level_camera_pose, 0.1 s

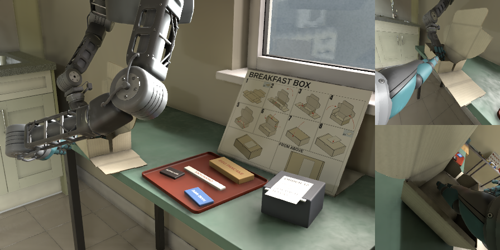R -374 528 1364, -8 99 8, 67 11 -73, 30, tips 55 104 74, 27 143 97, 5 154 102, -18 145 98. L -322 487 1060, 65 71 28, 38 2 -93, 29, tips 56 -104 74, 27 -143 97, 4 -154 102, -18 -145 97. Base. Camera 1330, 0 33 94, 100 0 0
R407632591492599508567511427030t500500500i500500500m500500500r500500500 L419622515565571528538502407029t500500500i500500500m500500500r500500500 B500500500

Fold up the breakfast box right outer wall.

R406634592489598513566518427014t501500500m499479519 L419622515565571528538501407030t505504502i500502502m500501500
